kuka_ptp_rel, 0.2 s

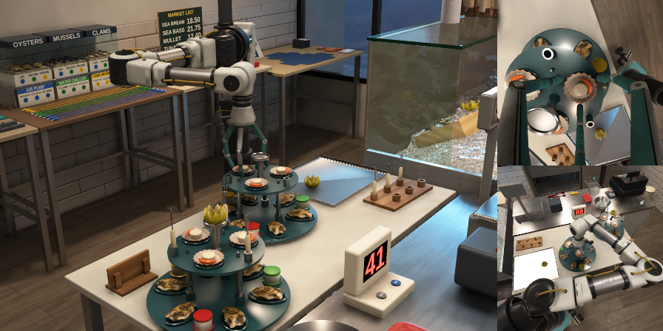R joints 90 122 -93 124 -92 88 82, 198 -505 158, 0 -1 -100, -18 98 -1, 77, tips 0 -45 199, 38 22 200, -39 22 200. Torso joints 481. Base. Camera 763 -2118 820, -30 88 -36, 95 31 -2

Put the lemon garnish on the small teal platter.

PTP_REL {A1 -0.02, A2 -0.06, A3 4.63, A4 0.12, A5 2.60, A6 3.80, A7 0.15}
GRIP(76.9)
